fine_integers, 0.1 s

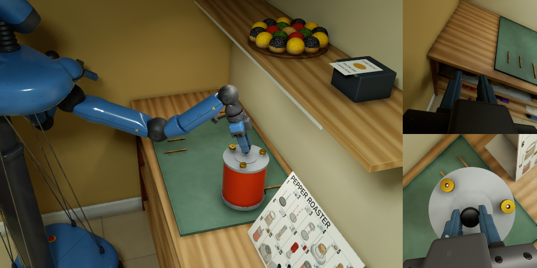R 300 -875 264, 9 -35 -93, -97 -24 0, 30. L 502 52 254, 61 -58 -55, -62 -78 13, 28. Base. Camera -902 -1330 1156, 73 40 -55, 48 -88 1
29955,-87465,26414,22682,-17828,4215,3002,50162,5243,25394,23327,-7216,11875,2818,0,0,0

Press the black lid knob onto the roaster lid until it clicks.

29972,-87486,25972,22768,-17733,4228,1512,50157,5237,25400,23325,-7215,11877,2818,5,-9,-1
